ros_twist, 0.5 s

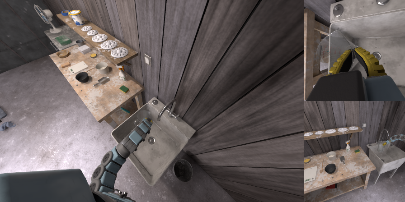R 359 373 974, 36 46 -82, 57 -80 -20, 1. Base. Camera 248 63 1826, 22 48 -85, 91 -41 0

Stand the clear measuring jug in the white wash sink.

twist: {linear: {x: 0.081, y: -0.125, z: -0.194}, angular: {x: 0.01, y: -0.02, z: -0.12}}
gripper: {position: 0.000}
cmd_vel: {linear: {x: 0.000, y: 0.000}, angular: {z: 0.000}}
